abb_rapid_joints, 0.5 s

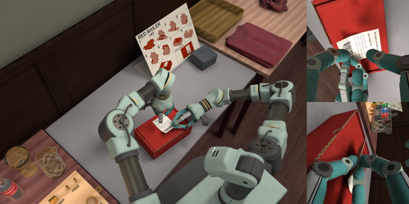R joints 66 71 -95 107 -25 42 105, 431 -192 114, 18 94 -30, 71 8 69, 0, tips 0 -8 147, 7 3 146, -5 4 146. L joints 110 -10 -106 73 -94 93 64, 470 -137 200, 1 0 -100, 97 25 1, 29, tips 0 23 146, 19 -11 146, -19 -11 146. Torso joints 329. Base. Camera -17 297 1185, 46 -37 -81, -63 -78 0
T_ROB_R: MoveAbsJ [65.7,70.6,-95.1,107.1,-25.3,42.3,105.1], vmax, fine, tool0;
T_ROB_R: g_MoveTo 0.0;
T_ROB_R: Set_thumb [0.0,-7.6,146.9];
T_ROB_R: Set_index [6.9,3.4,146.2];
T_ROB_R: Set_middle [-5.5,4.5,146.0];
T_ROB_L: MoveAbsJ [109.5,-9.6,-106.1,73.4,-93.9,93.1,64.5], vmax, fine, tool0;
T_ROB_L: g_MoveTo 28.7;
T_ROB_L: Set_thumb [0.0,22.6,146.3];
T_ROB_L: Set_index [19.0,-11.4,146.2];
T_ROB_L: Set_middle [-19.1,-11.4,146.1];
Set_torso [329.4];
Set_base [0.0,0.0,0.0];

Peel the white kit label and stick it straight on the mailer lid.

T_ROB_R: MoveAbsJ [65.7,70.6,-95.2,107.2,-25.3,42.2,105.2], vmax, fine, tool0;
T_ROB_R: Set_thumb [0.0,1.4,142.0];
T_ROB_R: Set_index [0.7,-4.1,141.8];
T_ROB_R: Set_middle [3.6,-4.3,139.1];
T_ROB_L: MoveAbsJ [102.8,-15.5,-109.5,62.3,-95.9,90.8,72.7], vmax, fine, tool0;
T_ROB_L: g_MoveTo 28.8;
T_ROB_L: Set_thumb [0.0,22.9,146.4];
T_ROB_L: Set_index [19.3,-11.6,146.3];
T_ROB_L: Set_middle [-19.3,-11.6,146.2];
